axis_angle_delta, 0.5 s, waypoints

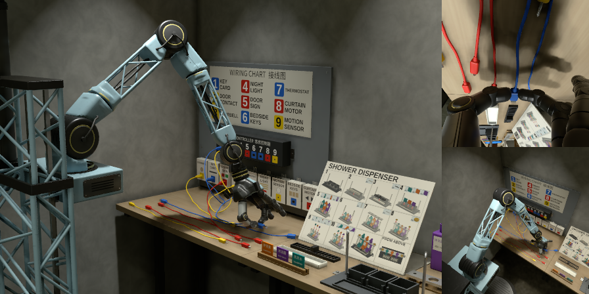R 604 -328 43, 10 -39 -92, 99 8 8, 11, tips 0 -19 157, 30 113 166, 0 15 159, -30 113 166. Base. Camera -884 -1632 700, 69 70 -18, 71 -70 0

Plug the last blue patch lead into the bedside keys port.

position: 3.5 1.3 1.2; rotation: 0.35 0.13 0.93 22.9; gripper: 0.0; thumb: 0.0 1.6 -0.9; index: 0.0 -1.5 0.9; middle: 0.0 -2.6 -1.7; ring: 0.0 -1.4 0.8
base: 0.0 0.0 0.0
